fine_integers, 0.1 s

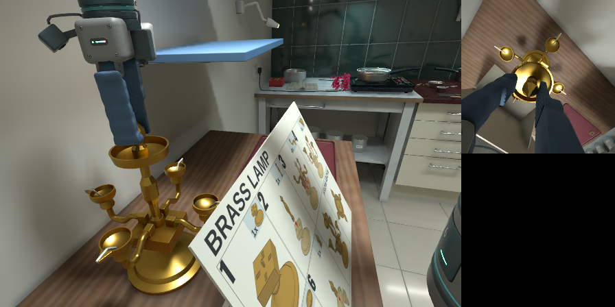R 630 314 282, 0 0 -100, 64 -76 0, 39. Base. Camera 300 524 412, 53 -72 -45, -82 -57 -5
63026,31432,28223,29477,10773,19,3862,0,0,0

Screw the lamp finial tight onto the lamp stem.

63083,31479,28172,29501,10928,-48,3862,3,20,1
